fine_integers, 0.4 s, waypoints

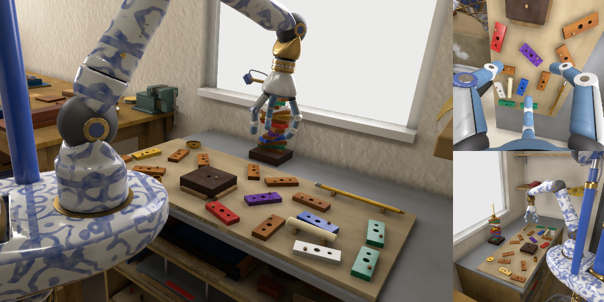R 510 -3 224, -12 0 -99, 99 5 -12, 84, tips 0 -55 147, 41 24 147, -41 24 147. Base. Camera -49 -721 499, 48 80 -36, 87 -49 5
50995,-298,22447,-21066,-22076,1311,8402,0,-5477,14704,4141,2357,14704,-4140,2352,14705,0,0,0

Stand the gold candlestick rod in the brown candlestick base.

56124,-3758,18965,-27302,-11937,897,5071,0,-3884,14705,2434,1410,14712,-2435,1404,14712,1,-2,5
